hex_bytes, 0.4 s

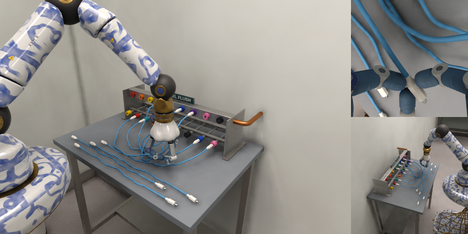R -33 454 667, 1 100 1, 100 -1 -3, 11, tips 0 -12 131, 14 7 133, -12 4 131. Base. Camera 511, 0 41 91, 100 0 0

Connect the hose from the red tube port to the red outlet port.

ABA56A5D37668844E8FFF8008107FE80080080080D7F27F6800800800
